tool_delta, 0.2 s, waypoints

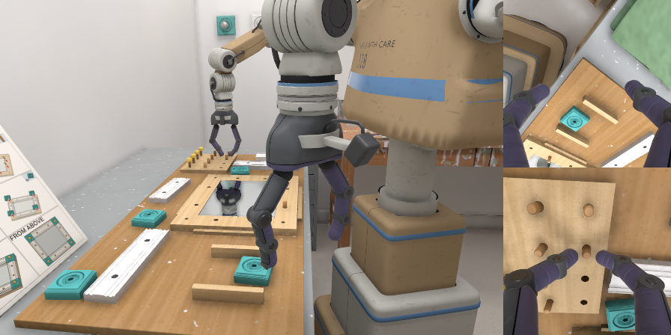R -96 320 1182, 1 100 0, 99 -1 -13, 18, tips 0 -18 146, 0 17 146. L 53 203 356, 0 100 0, -84 0 -54, 80, tips 0 48 146, 0 -48 146. Base. Camera 374, -1 30 95, 100 3 0

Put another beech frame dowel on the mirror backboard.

R500500508500500500501t500501500i500500500 L500500500500500500501t500500500i500500500
